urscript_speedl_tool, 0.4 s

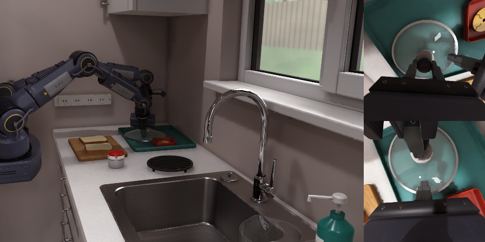R -166 490 1828, 0 86 50, 100 0 -1, 0. L -167 448 1916, 0 100 0, -11 0 -99, 36. Base. Camera 521, 1 22 97, 100 -3 0

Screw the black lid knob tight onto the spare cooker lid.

speedl(in_tool([0.000, 0.000, 0.000, 0.00, 0.00, 0.00]), a=5) # right
rq_move(255) # right
speedl(in_tool([0.000, 0.000, 0.028, 0.00, 0.00, 0.00]), a=5) # left
rq_move(194) # left
set_base([0.000, 0.000, 0.000])
